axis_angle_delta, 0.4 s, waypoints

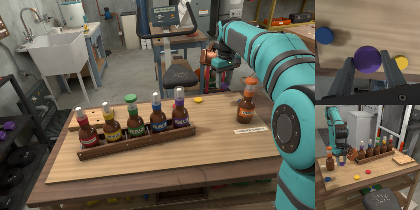R 753 71 128, 0 0 -100, -52 86 0, 41. Camera -32 201 553, 81 18 -56, 15 -98 -8

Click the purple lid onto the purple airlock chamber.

position: -10.1 9.7 8.9; rotation: -0.01 0.00 1.00 4.4; gripper: 3.1
